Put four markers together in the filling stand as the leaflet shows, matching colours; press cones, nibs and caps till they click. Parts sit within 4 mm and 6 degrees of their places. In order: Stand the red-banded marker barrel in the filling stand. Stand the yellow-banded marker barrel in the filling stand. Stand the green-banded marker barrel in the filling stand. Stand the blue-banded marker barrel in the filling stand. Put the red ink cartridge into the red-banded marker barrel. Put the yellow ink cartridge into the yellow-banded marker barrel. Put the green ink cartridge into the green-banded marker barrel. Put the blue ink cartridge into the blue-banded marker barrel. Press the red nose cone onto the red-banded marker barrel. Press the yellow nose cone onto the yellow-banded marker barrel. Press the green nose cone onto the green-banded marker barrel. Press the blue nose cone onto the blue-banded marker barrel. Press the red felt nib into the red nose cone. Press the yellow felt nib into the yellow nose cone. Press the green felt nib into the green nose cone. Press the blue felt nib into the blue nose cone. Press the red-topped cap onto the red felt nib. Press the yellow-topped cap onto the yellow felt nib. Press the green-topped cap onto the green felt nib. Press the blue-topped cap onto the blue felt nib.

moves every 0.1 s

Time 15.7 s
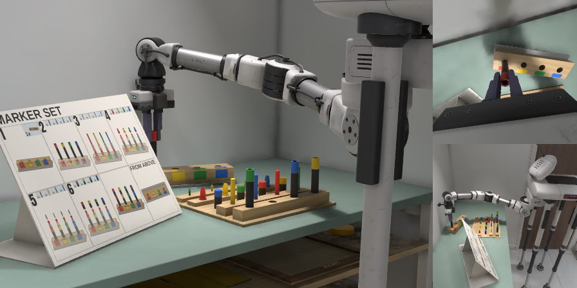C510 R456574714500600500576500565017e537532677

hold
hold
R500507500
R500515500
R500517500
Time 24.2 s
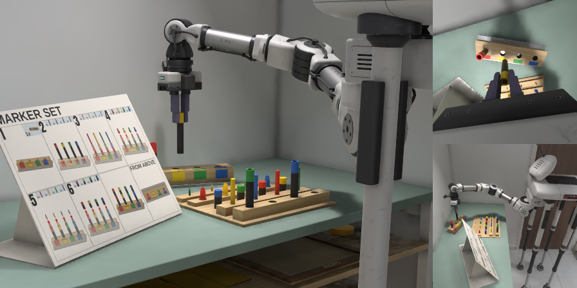C510 R473564717500600499576500565017e553522680

R491521507
R497516503
R500511500
R501506500
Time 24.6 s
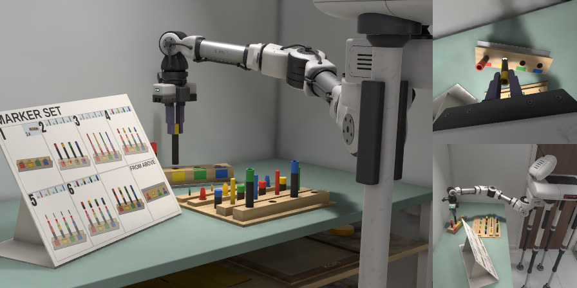C510 R470571719500600500576500565017e551526681

hold
hold
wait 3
R500501500
R499504500
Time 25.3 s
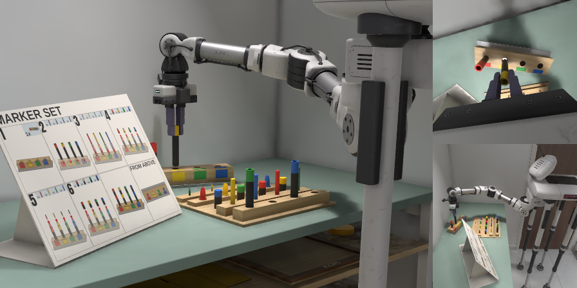C510 R470572719500600500576500565017e552526681

R499506500
R500506500
R500505500
R500505500
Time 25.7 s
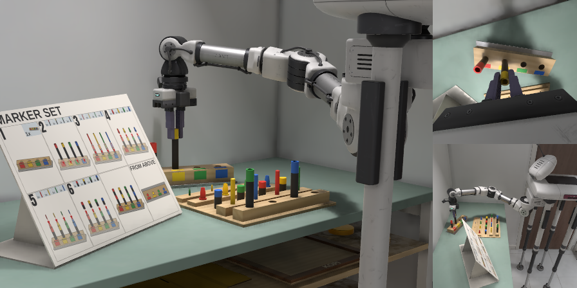C510 R470574719500600500576500565017e552528681

hold
hold
hold
R500507500
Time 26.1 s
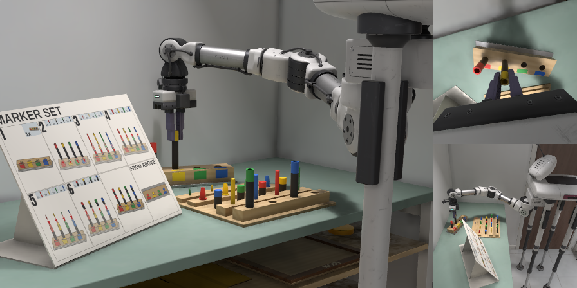C510 R470575719500600500576500565017e552528681

R500515500
R500518500
R500514499
R500509500
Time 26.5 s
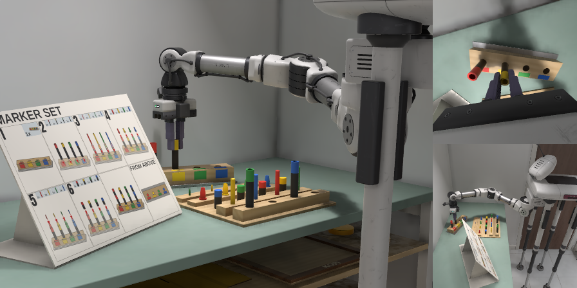C510 R470581718500600500576500565017e553531682

R500505500500500500517
R500502500
hold
hold
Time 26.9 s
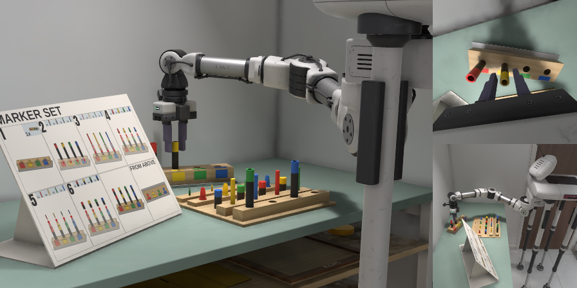C510 R470582719500600500576500565034e553531682

hold
hold
hold
hold
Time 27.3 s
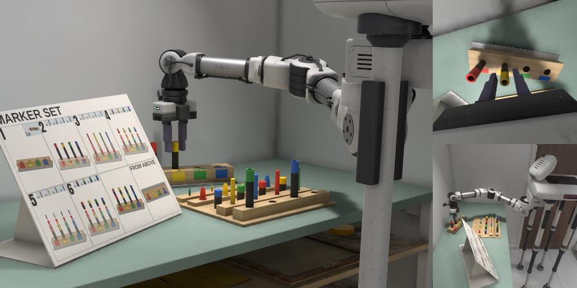C510 R470582719500600500576500565034e553531682

R500489500
R500478500
R500473500
R502475497
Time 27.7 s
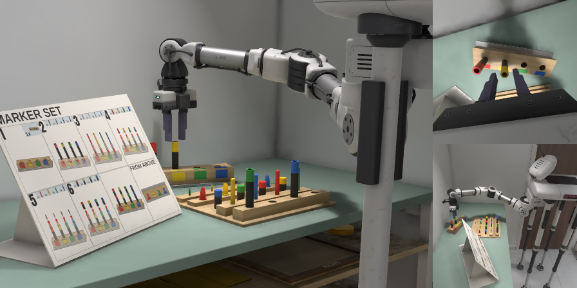C510 R470574718500600500576500565034e552528681

R510478481
R519482463
R524485453e540483502
R526489451e540482499
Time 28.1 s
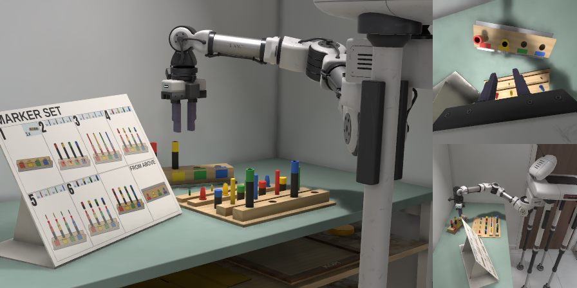C510 R478567703500600500576500565034e563522682

R526491450e537485498
R526493450
R525494450
R525496450
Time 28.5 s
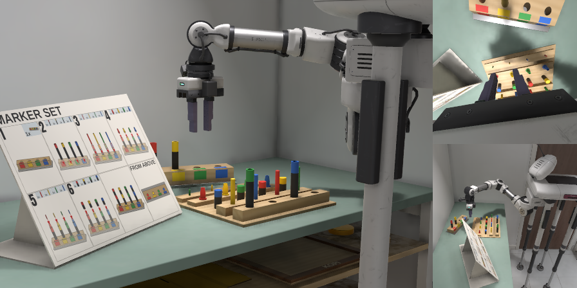C510 R489564682500600500576500565034e578516681

R526496449
R526497449e522504499
R526498449500500500500e518509501
R525500450e516503499
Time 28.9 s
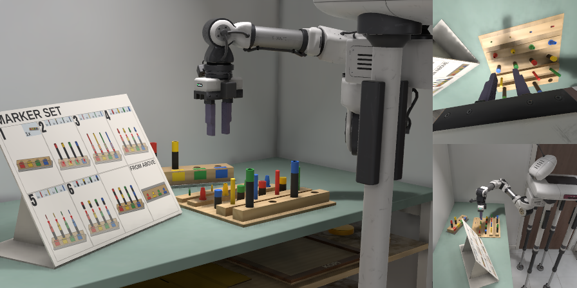C510 R500563661500600501576500565034e587516679

R526501449e515496496
R526502449e513494495
R525504450e509497497
R524507452e500509504
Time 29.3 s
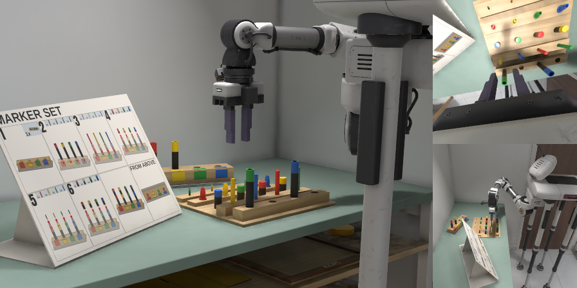C510 R511565640500600501576500565034e592514678

R520511460e497514507
R514515471
R507516484
R502515494
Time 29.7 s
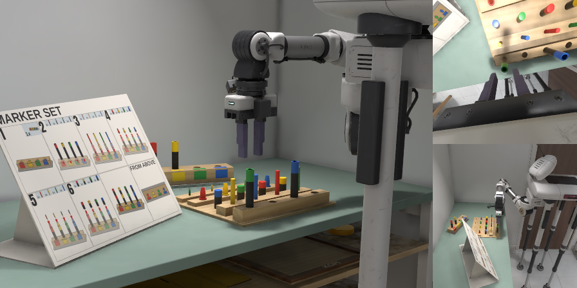C510 R516570629500600500576500565034e591518679

R500510499
R500506500
hold
hold
hold
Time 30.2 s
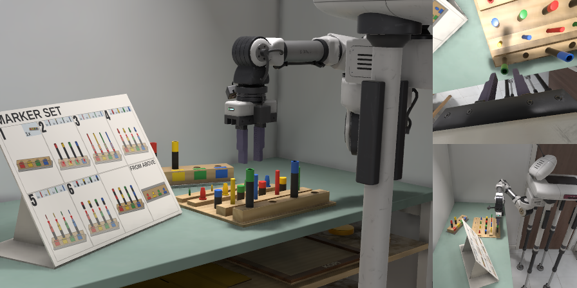C510 R516573629500600500576500565034e591519680

R500507500
R499515500
R499520500
R500520500
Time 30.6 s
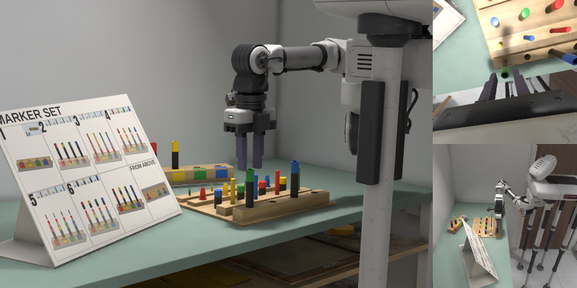C510 R515577629500600500576500565034e590521681

R500516499
R500510499
R500505500
R500503500500500500466
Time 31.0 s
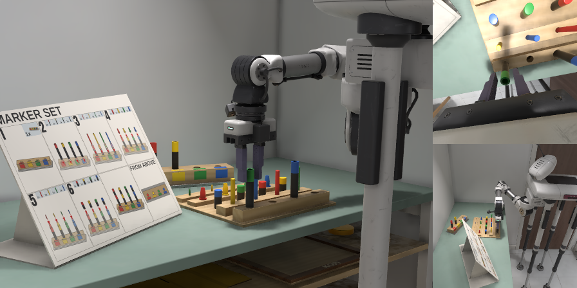C510 R515583629500600500576500565034e589523682

R500502500
R500502500
hold
hold
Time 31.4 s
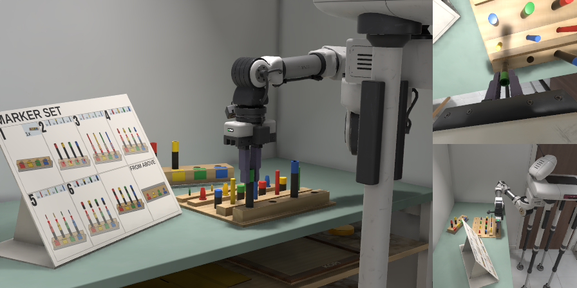C510 R515584629500600500576500565018e589523682

hold
hold
hold
R500488500
R500476500
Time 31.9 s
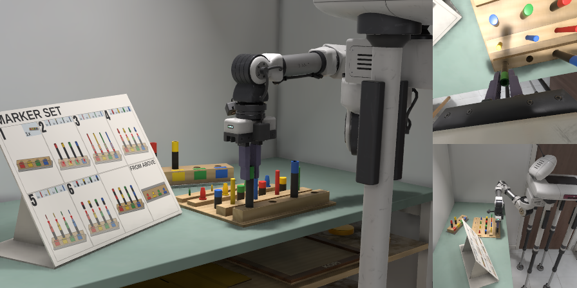C510 R515580629500600500576500565017e590523681

R501465500
R501461503e506485494
R500468513e510491495
R500479523e513499497
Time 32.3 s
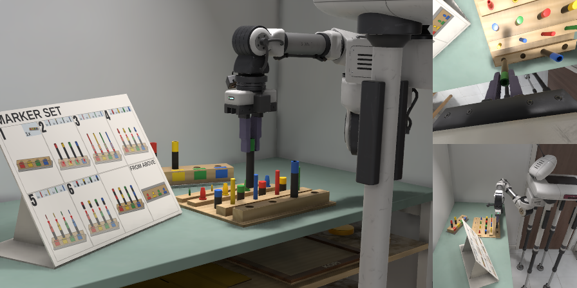C510 R516567631500600500576500565017e592518679

R500485529
R500486531
R495486539
R490486548
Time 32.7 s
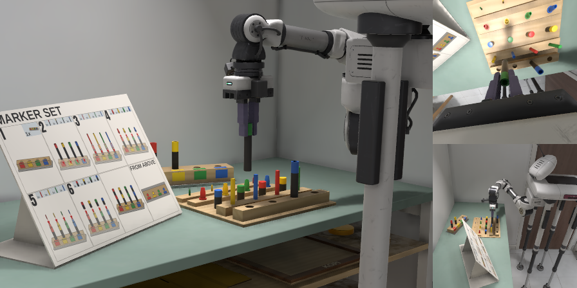C510 R514560648500600499576500565017e597520679

R485488552
R483491552
R480494552e488500503
R479496552e485498503
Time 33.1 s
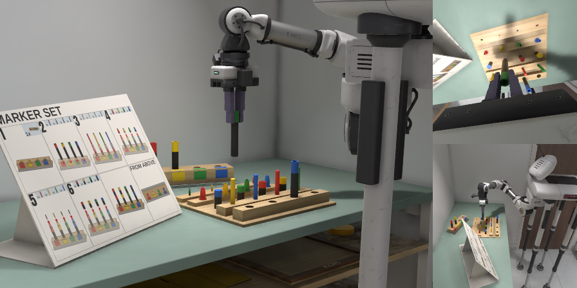C510 R507556670500600499576500565017e594522680

R477498551e484487499
R476500551e481488499
R476502552e477496502
R477505552500500501500
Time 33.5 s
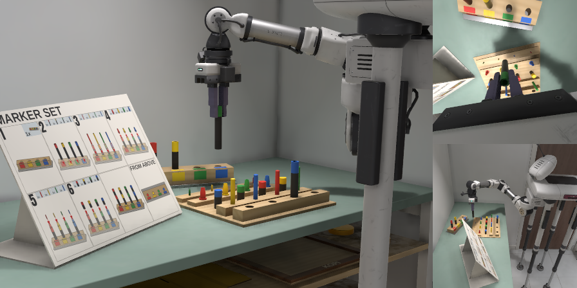C510 R497556692500600499576500565017e586519681

R477507551
R477509551
R478512551
R480517549
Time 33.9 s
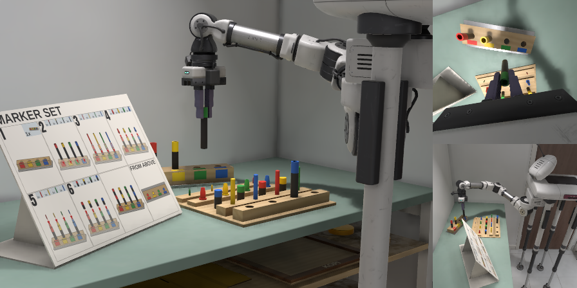C510 R488560713500600499576501565017e572523683

R484523539501500500500
R488526528
R493523515
R497518505
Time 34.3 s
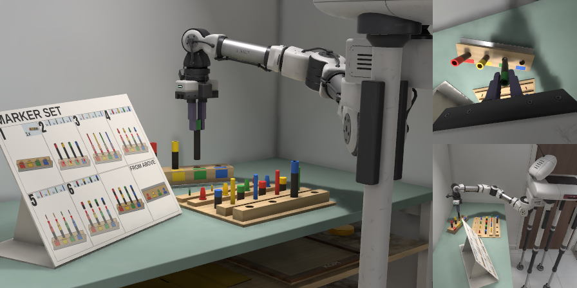C510 R484570724500600499576501565017e564528684

R499511500
R500506499
hold
R500501500
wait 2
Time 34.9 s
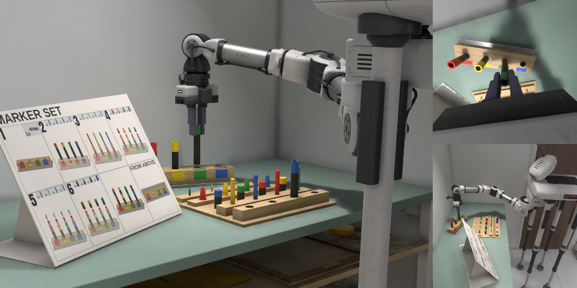C510 R485572724500600500576500565017e564530684

hold
R500501500
R500503499
R500505499
R500506499
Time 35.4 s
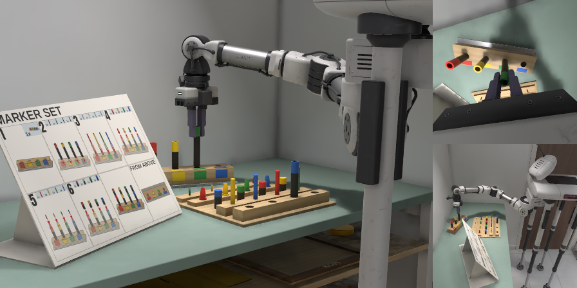C510 R484574723500600500576500565017e565530684

R500506500
R500505500
R500503500
hold
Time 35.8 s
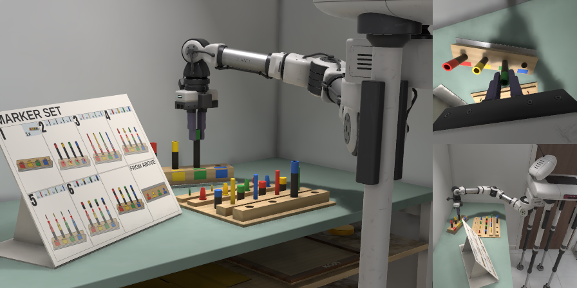C510 R484575723500600500576500565017e565531684

hold
R500501500
R500507500
R500514500
R500517500
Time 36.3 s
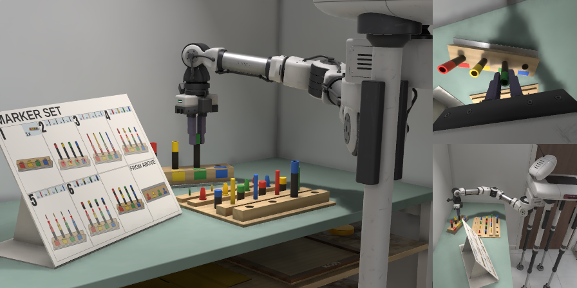C510 R484578723500600500576500565017e565533685

R500514500
R500509500
R500506500500500500517
hold
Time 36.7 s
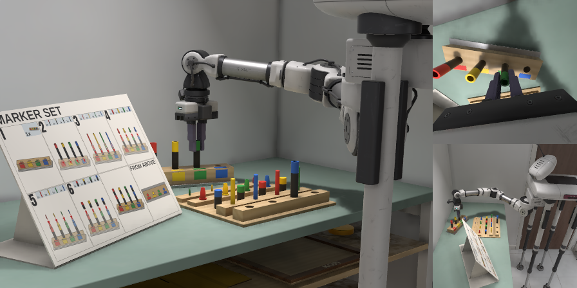C510 R484583723500600500576500565017e566535685

R500500500
hold
hold
hold
